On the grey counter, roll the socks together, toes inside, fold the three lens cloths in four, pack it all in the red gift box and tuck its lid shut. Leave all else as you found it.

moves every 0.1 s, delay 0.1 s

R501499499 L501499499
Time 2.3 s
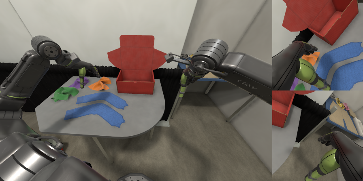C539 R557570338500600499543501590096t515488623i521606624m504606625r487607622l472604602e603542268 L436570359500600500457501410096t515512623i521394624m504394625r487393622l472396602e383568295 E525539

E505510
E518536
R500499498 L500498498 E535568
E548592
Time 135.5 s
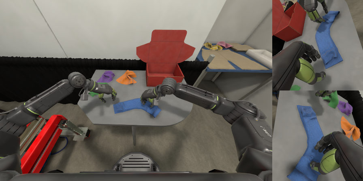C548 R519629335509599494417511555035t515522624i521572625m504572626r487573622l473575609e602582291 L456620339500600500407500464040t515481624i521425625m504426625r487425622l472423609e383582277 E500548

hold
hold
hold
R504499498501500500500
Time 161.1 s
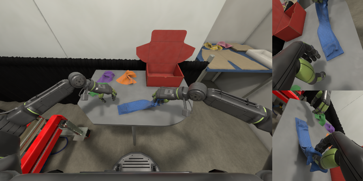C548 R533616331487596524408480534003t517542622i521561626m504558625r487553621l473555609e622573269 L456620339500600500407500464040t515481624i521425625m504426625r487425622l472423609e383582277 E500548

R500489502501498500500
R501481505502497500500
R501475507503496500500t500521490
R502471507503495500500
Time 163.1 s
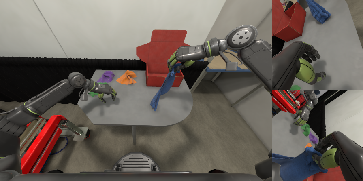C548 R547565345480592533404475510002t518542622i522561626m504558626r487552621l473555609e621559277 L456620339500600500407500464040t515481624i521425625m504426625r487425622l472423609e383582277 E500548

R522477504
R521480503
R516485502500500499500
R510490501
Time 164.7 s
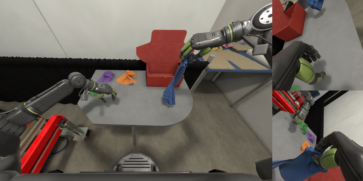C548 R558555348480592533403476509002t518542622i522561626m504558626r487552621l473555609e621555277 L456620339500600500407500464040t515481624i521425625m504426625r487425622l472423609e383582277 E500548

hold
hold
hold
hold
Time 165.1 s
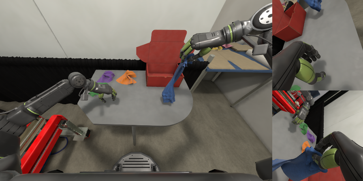C548 R558555348480592533403476509002t518542622i522561626m504558626r487552621l473555609e621555277 L456620339500600500407500464040t515481624i521425625m504426625r487425622l472423609e383582277 E500548

hold
hold
hold
hold
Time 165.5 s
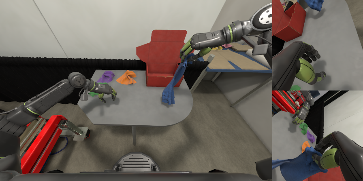C548 R558555348480592533403476509002t518542622i522561626m504558626r487552621l473555609e621555277 L456620339500600500407500464040t515481624i521425625m504426625r487425622l472423609e383582277 E500548

hold
hold
hold
hold
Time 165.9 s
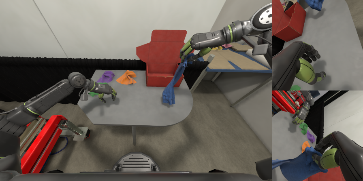C548 R558555348480592533403476509002t518542622i522561626m504558626r487552621l473555609e621555277 L456620339500600500407500464040t515481624i521425625m504426625r487425622l472423609e383582277 E500548

hold
hold
hold
hold
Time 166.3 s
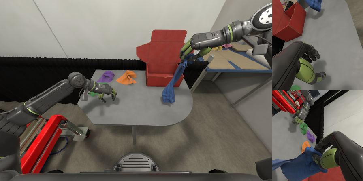C548 R558555348480592533403476509002t518542622i522561626m504558626r487552621l473555609e621555277 L456620339500600500407500464040t515481624i521425625m504426625r487425622l472423609e383582277 E500548

hold
hold
hold
hold
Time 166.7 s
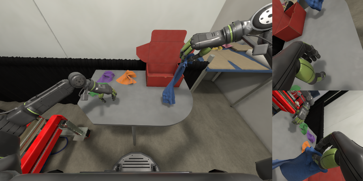C548 R558555348480592533403476509002t518542622i522561626m504558626r487552621l473555609e621555277 L456620339500600500407500464040t515481624i521425625m504426625r487425622l472423609e383582277 E500548

hold
R497502499501501501500
R494507499501502501500e503502495
R492511499501504502500e505502492
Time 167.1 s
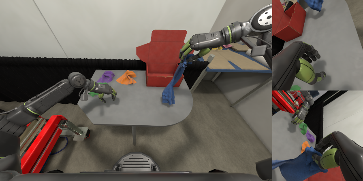C548 R557557348479592534404475510002t518542622i522561626m504558626r487552621l473555609e621556276 L456620339500600500407500464040t515481624i521425625m504426625r487425622l472423609e383582277 E500548

R489514500501505502500
R488515500501503502500
R487514500501501502500
R487514501
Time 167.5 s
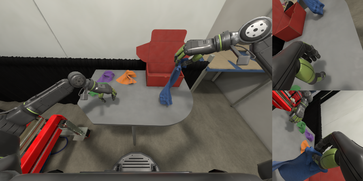C548 R552563348478591536405472514002t518542622i522561626m504559626r487552621l473555609e622557275 L456619339500600500407500464040t515481624i521425625m504426625r487425622l472423609e383582277 E500548

R487513501500500501500
R486513500501500501500
R486513500501500502500
R486513500
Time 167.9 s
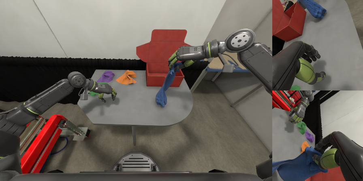C548 R546569349477590537406470514002t518542622i522561626m504559626r487552621l473555609e622560275 L456619339500600500407500464040t515481624i521425625m504426625r487425622l472423609e383582277 E500548

R486513500
R485512500500500501500
R484512500
R485513500501500501500
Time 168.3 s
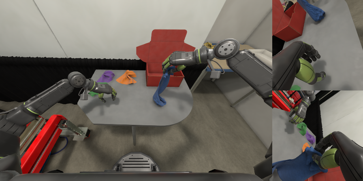C548 R540575350476590537406469514002t518542622i522561626m504559626r487552621l473555609e620563278 L456619339500600500407500464040t515481624i521425625m504426625r487425622l472423609e383582277 E500548

R485512500
R484511500
R483510501500499501500
R483511501
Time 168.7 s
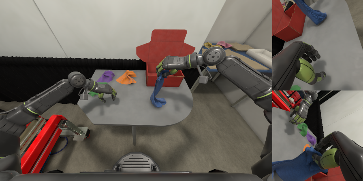C548 R534579350475589537406468514002t518542622i522561626m504559626r487552621l473555609e618565279 L456619339500600500407500464040t515481624i521425625m504426625r487425622l472423609e383582277 E500548

R484510501
R487507500
R491504499
R496502499
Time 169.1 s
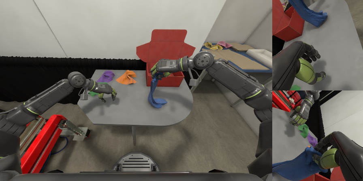C548 R527584351474589537406468513002t518542622i522561626m504559626r487552621l473555609e615567283 L456619339500600500407500464040t515481624i521425625m504426625r487425622l472423609e383582277 E500548

hold
R500499499
hold
R500499499500499500500
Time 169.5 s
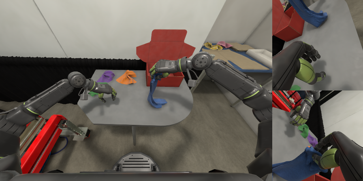C548 R527584351474589537406468513002t518542622i522561626m504559626r487552621l473555609e615568283 L456619339500600500407500464040t515481624i521425625m504426625r487425622l472423609e383582277 E500548

hold
hold
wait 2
R497501501
R493504504
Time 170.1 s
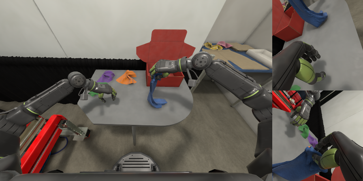C548 R527584351474589537406468512002t518542622i522561626m504559626r487552621l473555609e615568283 L456619339500600500407500464040t515481624i521425625m504426625r487425622l472423609e383582277 E500548

R489508507
R487509508e491502509
R487510509501500501500
R486510508501499501500
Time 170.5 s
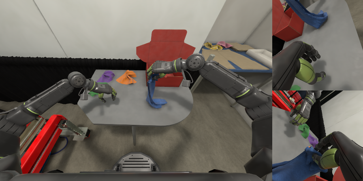C548 R522589355474589537406467512002t518542622i522561626m504559626r487552621l473555609e611570288 L456620339500600500407500464040t515481624i521425625m504426625r487425622l472423609e383582277 E500548

R486511507
R486510507501499501500
R487511507500499501500
R487512506500498501500
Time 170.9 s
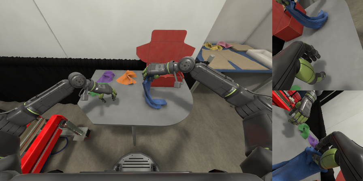C548 R517593358472589537406466511002t518543622i522561626m504559626r487552621l473555609e607572291 L456620339500600500407500464040t515481624i521425625m504426625r487425622l472423609e383582277 E500548

R487511506
R487511505501498502500
R487512504500498502500
R487512504500498502500
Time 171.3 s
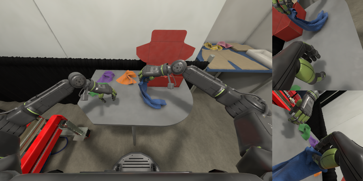C548 R510599361469588536407464508002t518543622i522561626m504559626r487552621l473555609e601577294 L456620339500600500407500464040t515481624i521425625m504426625r487425622l472423609e383582277 E500548

R487512504500497502500
R488513504499496503500
R488513504498496503500t500520491
R488513504498495504500
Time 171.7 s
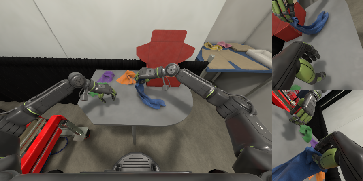C548 R505605363466588534408462505002t519543622i522561626m504559626r487552621l473555609e596581296 L456620339500600500407500464040t515481624i521425625m504426625r487425622l472423609e383582277 E500548

R488513503498494504500l500499500
R488514503498494504500
R488514502497493505500
R489513503497493505500
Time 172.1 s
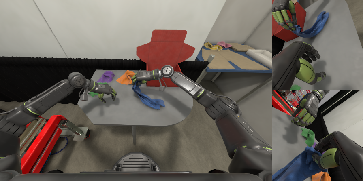C548 R499612365457586527410456498002t519543622i522561626m504559626r487552621l473554609e586587298 L456620339500600500407500464040t515481624i521425625m504426625r487425622l472423609e383582277 E500548

R491511502498495504500
R494507500499497503500
R497503499499498501500
hold
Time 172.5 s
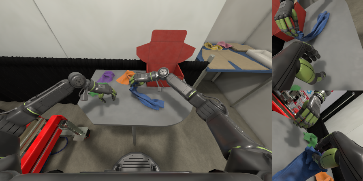C548 R495616366451585521413451493002t519543622i522561626m504559626r487552621l473554609e582590299 L456620339500600500407500464040t515481624i521425625m504426625r487425622l472423609e383582277 E500548

hold
hold
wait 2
R502499499
R503499499
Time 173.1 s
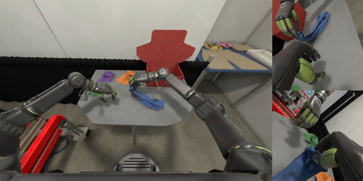C548 R495616366451585520413451493002t519543622i522561626m504559626r487552621l473554609e581590300 L456620339500600500407500464040t515481624i521425625m504426625r487425622l472423609e383582277 E500548

hold
hold
hold
R498501498499498501500
R496504496498496502500
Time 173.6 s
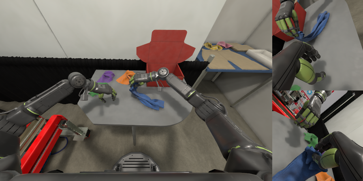C548 R495616366451585520413451492002t519543622i522561626m504559626r487552621l473554609e580590300 L456620339500600500407500464040t515481624i521425625m504426625r487425622l472423609e383582277 E500548

R494506494496495503500
R493508493496493503500
R493508492495493503500
R493508491495493503500
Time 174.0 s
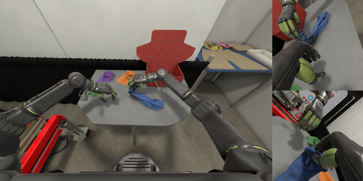C548 R493619364447584512415448489002t519543622i522561626m504559626r487552621l473554609e576591300 L456620339500600500407500464040t515481624i521425625m504426625r487425622l472423609e383582277 E500548

R494507491495493503500t499520491
R495506491495493502500
R496506491495493501500m500490496
R496505490495492501500
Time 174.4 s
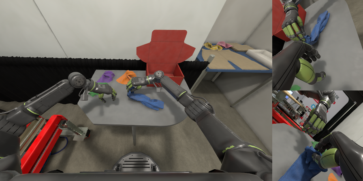C548 R490623360443582500419443484002t519544622i522562626m504559626r487552621l473554609e570592302 L456620339500600500407500464040t515481624i521425625m504426625r487425622l472423609e383582277 E500548

R496505489495492501500
R497505488495493500500i498480493r500499500
R498504487495493500500
R498503487495493500500
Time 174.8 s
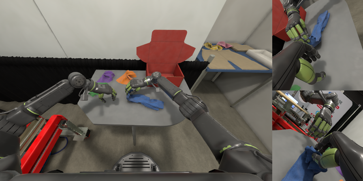C548 R488626356443581487422441480001t519544622i522562627m504558626r487552621l473554609e564592303 L456620339500600500407500464040t515481624i521425625m504426625r487425622l472423609e383582277 E500548

R498503487494493500500t499521490i499480492m501490495l500499500
R498503487494493500500
R499502488496495500500
R500501491497496500500
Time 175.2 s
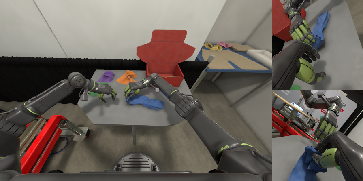C548 R486627349445579473424439476001t520544622i521562627m504558626r487551621l473553609e558591304 L456620339500600500407500464040t515481624i521425625m504426625r487425622l472423609e383582277 E500548

hold
hold
R502499498
hold
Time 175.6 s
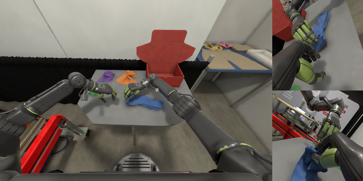C548 R486628348445578470425438476001t520544622i521562627m504558626r487551621l473553609e557591305 L456620339500600500407500464040t515481624i521425625m504426625r487425622l472423609e383582277 E500548

hold
hold
hold
R498500498501502500500
R496502497501503500500e508503497
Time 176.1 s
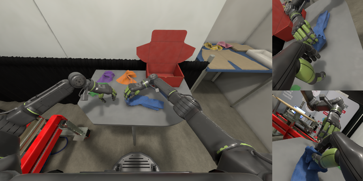C548 R487628348445578470425439476001t520544622i521562627m504558626r487551621l473553609e557591304 L456620339500600500407500464040t515481624i521425625m504426625r487425622l472423609e383582277 E500548

R495504496502504500500
R495504496502506501500
R495505495502506501500
R496506496502505501500
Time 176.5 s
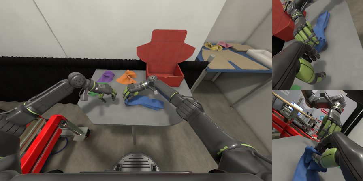C548 R484630347444579476423439479001t520544622i521562627m504558626r487551621l473553609e562594302 L456620339500600500407500464040t515481624i521425625m504426625r487425622l472423609e383582277 E500548

R497506497502505501500
R500506498502505502500
R502508498502504504500
R502509498502504506500
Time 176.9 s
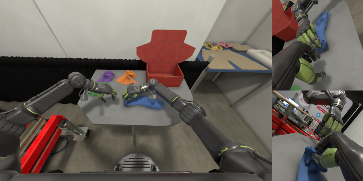C548 R482633346440578483423438484001t520544622i522562627m504558626r487551621l473553609e565599298 L456620339500600500407500464040t515481624i521425625m504426625r487425622l472423609e383582277 E500548

R503509499501503506500
R505506499501502506500
R507504499500501506500
R509503500499500506500
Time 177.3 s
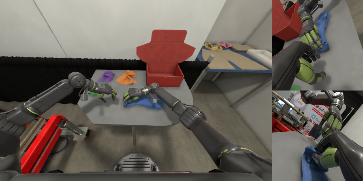C548 R483637346433573487428432485001t520544622i522562627m504558626r487551621l473553609e565603295 L456620339500600500407500464040t515481624i521425625m504426625r487425622l472423609e383582277 E500548

R508502501
R506500501499500502500
R504499500500500501500
hold
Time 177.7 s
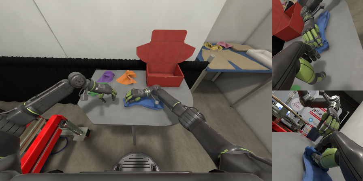C548 R486638347429569486432428487001t520544622i522562627m504558626r487551621l473553609e565603295 L456620339500600500407500464040t515481624i521425625m504426625r487425622l472423609e383582277 E500548

hold
R502498499
R503498499500499499500
R503498499500499498500
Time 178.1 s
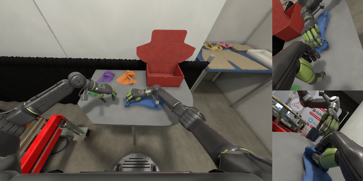C548 R487637347430570486432428486001t520544622i522562627m504558626r487551621l473553609e565603295 L456620339500600500407500464040t515481624i521425625m504426625r487425622l472423609e383582277 E500548

R502497499500500498500
R502497499
R503498499501500499500
hold
